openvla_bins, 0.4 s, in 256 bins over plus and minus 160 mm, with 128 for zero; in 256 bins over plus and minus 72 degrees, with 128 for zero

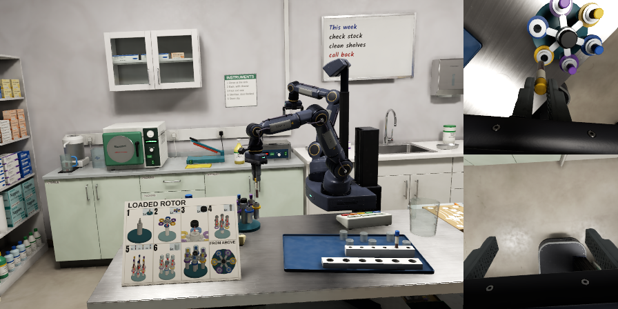R 422 -253 2613, 3 89 45, 100 -6 6, 110. L 116 111 1762, 5 98 19, -58 -13 81, 15. Base. Camera 690, -4 -98 -19

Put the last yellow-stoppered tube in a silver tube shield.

128 128 128 128 128 128 255 126 138 132 128 129 128 26 128 128 128
